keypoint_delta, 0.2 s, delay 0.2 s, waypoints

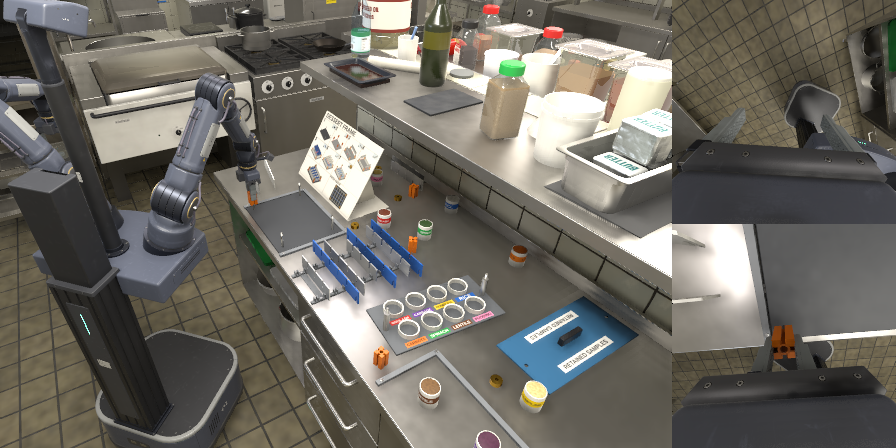R -327 934 1475, 0 100 0, 50 0 -87, 27. L -1002 755 1512, 0 100 0, 100 0 -1, 110. Base. Camera 1009, 0 59 81, 100 0 0

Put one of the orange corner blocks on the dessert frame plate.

R500525500504500493496500508 L500500501 B500499501
